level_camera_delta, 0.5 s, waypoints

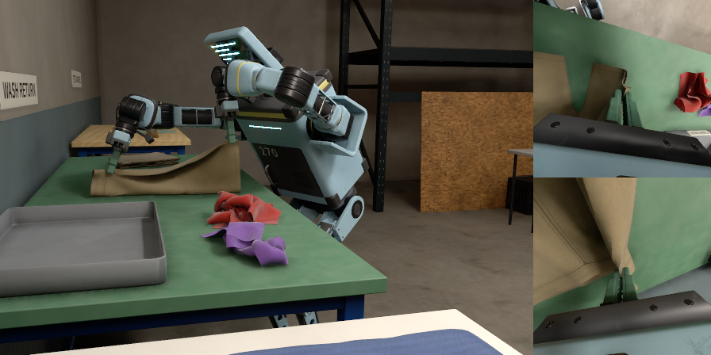R -492 257 1642, -29 91 -29, 21 -23 -95, 4. L -113 166 1699, 11 98 -17, 22 -19 -96, 6. Base. Camera 339, 0 17 99, 100 -1 0

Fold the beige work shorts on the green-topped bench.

R500500501500500500496 L500499500500500500498 B456420500
